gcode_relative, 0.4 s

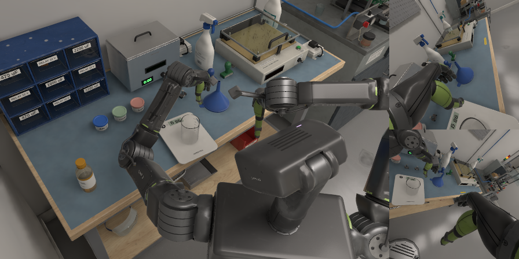R 360 37 317, 0 0 -100, 100 0 0, 96, tips 15 -12 123, 21 106 124, 4 106 125, -13 107 122, -28 104 102. L 599 203 165, 6 -18 -98, -96 25 -11, 55, tips 15 -10 124, 21 -80 126, 4 -80 125, -13 -82 122, -28 -84 109. Camera -297 184 1004, 65 3 -76, 10 -99 5

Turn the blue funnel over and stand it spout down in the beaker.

T2 G91 G1 X82.4 Y-31.0 Z-4.0 A6.8 B2.8 C10.1 S49.5
T2 M100 (thumb) 0.1 0.9 -0.2
T2 M100 (index) 0.0 2.5 -0.1
T2 M100 (middle) 1.0 1.2 0.0
T2 M100 (ring) 0.0 3.6 0.0
T2 M100 (little) 0.2 1.8 0.3
